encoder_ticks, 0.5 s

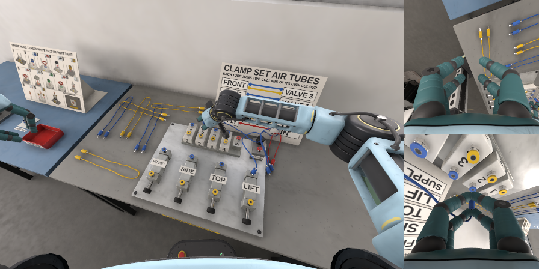R joints 76 29 -90 94 -126 60 132, 576 -26 123, 49 24 -84, -51 86 -5, 0, tips 19 -5 130, 19 5 130, -19 7 131, -19 -6 131. L joints 99 76 -93 67 -84 102 -43, 441 547 235, -8 -12 -99, 83 -56 0, 25, tips 19 20 131, 19 -20 131, -19 -20 131, -19 20 131. Torso joints 757. Base. Head -1 52. Camera 129 1 610, 62 -1 -79, -1 -100 0
2917,2376,1025,3118,613,2732,3547,0,19,-5,130,19,5,130,-19,7,131,-19,-6,131,3179,2915,993,2810,1089,3209,1562,25,19,20,131,19,-20,131,-19,-20,131,-19,20,131,757,0,0,2048,2038,2638

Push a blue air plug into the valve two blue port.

2899,2372,1014,3107,590,2711,3554,0,19,5,124,19,-13,120,-19,-12,120,-19,12,121,3179,2914,992,2809,1089,3209,1562,25,19,20,131,19,-20,132,-19,-20,132,-19,21,132,757,0,0,2048,2038,2638
